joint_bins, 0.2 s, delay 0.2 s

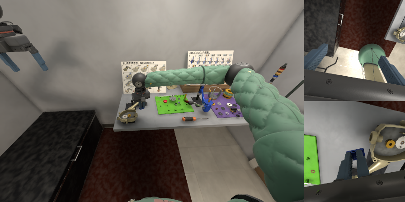R joints 88 27 -98 109 -95 83 59, 663 29 909, 0 0 -100, -40 92 -1, 11. L joints 128 76 -106 113 106 -105 38, 603 499 1233, 0 0 -100, 0 -100 0, 110. Torso joints 656. Base. Head -4 41. Camera 128 -3 1426, 75 -5 -66, -7 -100 0

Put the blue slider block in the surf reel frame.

127 112 128 121 129 129 74 0 129 127 127 128 129 128 128 255 126 128 128 128 128 128
